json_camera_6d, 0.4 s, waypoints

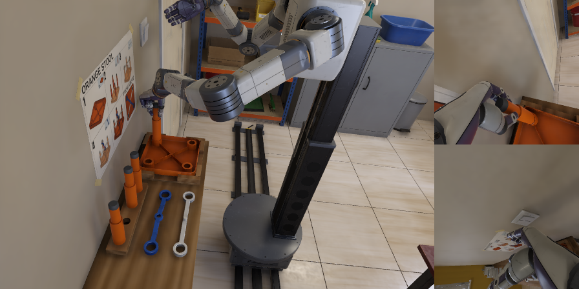R -126 -493 1071, -1 51 -86, -94 28 18, 96, tips 15 -12 123, 21 106 124, 4 106 125, -13 107 122, -28 104 102. L -246 -124 1188, -11 78 62, 69 51 -52, 14, tips 25 -33 123, 23 -67 126, 5 -56 123, -10 -42 56, -22 -42 51. Base. Camera 839, 10 -78 -62
{"right": {"position": [-0.126, -0.493, 1.071], "rotation": [-0.337, -0.814, -0.474, -0.941, 0.283, 0.183], "gripper": 0.096, "thumb": [0.015, -0.012, 0.123], "index": [0.021, 0.106, 0.124], "middle": [0.004, 0.106, 0.125], "ring": [-0.013, 0.107, 0.122], "little": [-0.028, 0.104, 0.102]}, "left": {"position": [-0.246, -0.124, 1.188], "rotation": [0.718, -0.369, 0.590, 0.688, 0.506, -0.520], "gripper": 0.014, "thumb": [0.025, -0.033, 0.123], "index": [0.023, -0.067, 0.126], "middle": [0.005, -0.056, 0.123], "ring": [-0.010, -0.042, 0.056], "little": [-0.022, -0.042, 0.051]}, "base": [0.000, 0.000, 0.000]}

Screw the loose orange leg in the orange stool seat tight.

{"right": {"position": [-0.126, -0.493, 1.072], "rotation": [-0.337, -0.814, -0.474, -0.941, 0.283, 0.182], "gripper": 0.096, "thumb": [0.015, -0.012, 0.123], "index": [0.021, 0.106, 0.124], "middle": [0.004, 0.106, 0.125], "ring": [-0.013, 0.107, 0.122], "little": [-0.028, 0.104, 0.102]}, "left": {"position": [-0.245, -0.125, 1.191], "rotation": [0.822, -0.284, 0.494, 0.561, 0.559, -0.611], "gripper": 0.001, "thumb": [0.009, -0.060, 0.110], "index": [0.021, -0.046, 0.119], "middle": [0.006, -0.053, 0.121], "ring": [-0.010, -0.042, 0.057], "little": [-0.021, -0.041, 0.052]}, "base": [0.000, 0.000, 0.000]}
